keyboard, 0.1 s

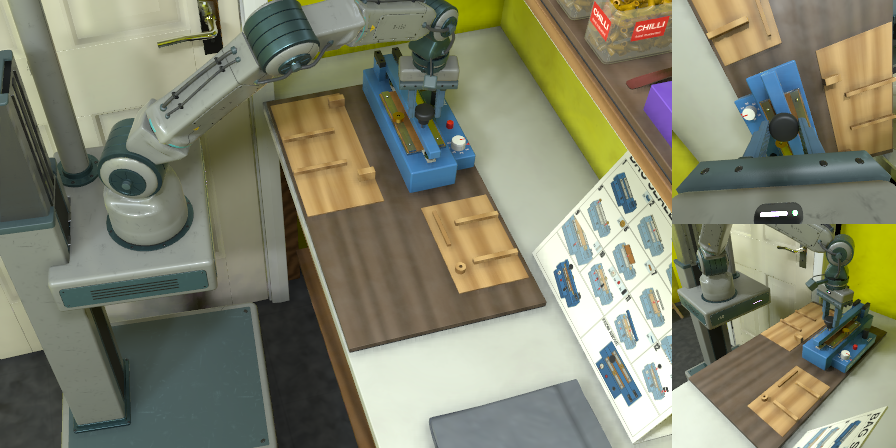R 172 1217 1338, 0 100 0, -100 0 -1, 40. Camera 1383, 0 76 65, 100 0 0

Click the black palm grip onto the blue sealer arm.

> f1 e3 x10
